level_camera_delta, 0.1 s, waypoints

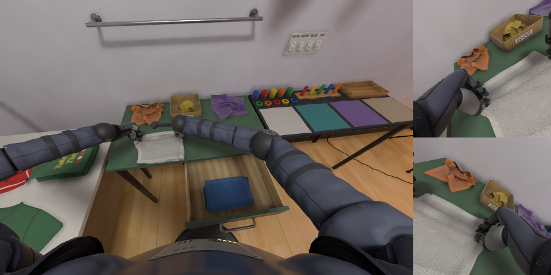R -157 571 473, -14 99 3, -15 -5 99, 1, tips 18 35 124, 21 51 126, 7 50 127, -13 47 122, -27 49 109. L -350 571 443, 13 99 7, 15 5 -99, 2, tips 18 -32 124, 22 -50 125, 2 -48 126, -12 -47 122, -28 -49 109. Base. Head 0 52. Camera 1457, 0 79 62, 100 0 0

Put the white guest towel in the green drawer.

R516458486500500500499t502535483i498480490m498487493r500501500l499500500 L514458486500500500498t502467486i497521489m504511493r500499500l500500500 B499500500 E505498
